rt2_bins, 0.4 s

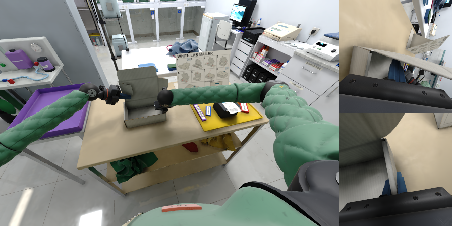R 723 -118 843, 50 0 -86, 1 -100 0, 9. L 771 83 944, 29 -78 -55, 3 -57 82, 0. Base. Head -14 47. Camera 136 -18 1444, 66 -16 -74, -24 -97 0

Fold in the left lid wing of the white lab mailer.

0 128 128 128 128 128 128 255 139 128 129 128 128 128 250 128 128 128 128 128
